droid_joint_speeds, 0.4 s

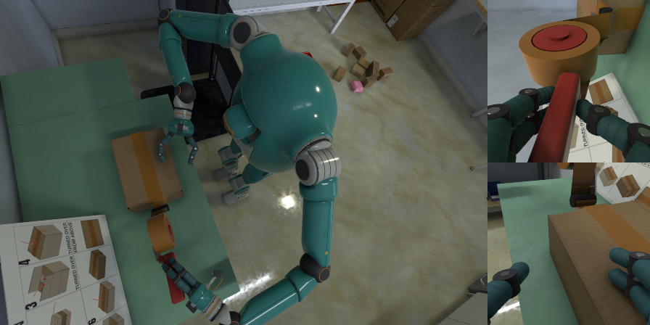R joints 56 60 -66 137 24 -37 125, 373 7 120, 41 77 -49, 91 -40 13, 80, tips 0 -49 146, 12 48 146, -12 48 146. L joints 18 60 2 84 142 -65 -89, 493 338 184, 44 -89 -9, 4 12 -99, 15, tips 0 13 143, 12 -19 148, -12 -19 148. Torso joints 467. Base. Camera 416 304 931, -31 -23 -92, -90 39 21

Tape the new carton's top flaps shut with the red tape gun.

[-0.01, 0.00, 0.00, 0.00, -0.01, 0.00, 0.00, 0.38, 0.000, 0.000, 0.000, 0.000, 0.000, 0.000, 0.000, 0.000, 0.000, 0.00, -0.09, 0.02, 0.07, -0.03, 0.06, -0.09, 1.00, 0.000, 0.000, 0.000, 0.000, 0.000, 0.000, 0.000, 0.000, 0.000, 0.000, 0.000, 0.000, 0.000]
